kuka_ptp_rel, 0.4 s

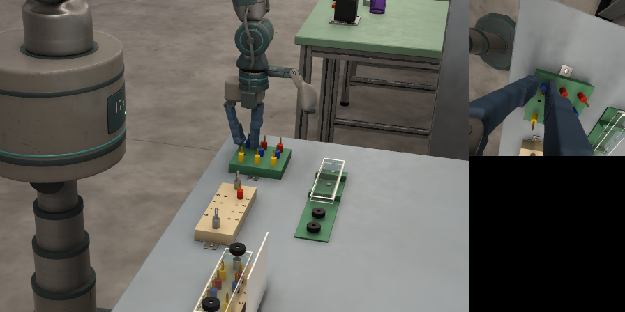R joints 5 46 121 0 12 93, 477 -43 35, 1 0 -100, 99 -15 1, 16. Torso joints 313. Camera 601 -1638 752, -9 90 -43, 99 11 3

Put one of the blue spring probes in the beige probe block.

PTP_REL {A1 0.01, A2 0.13, A3 -0.03, A4 0.04, A5 -0.23, A6 -0.06}
GRIP(9.5)
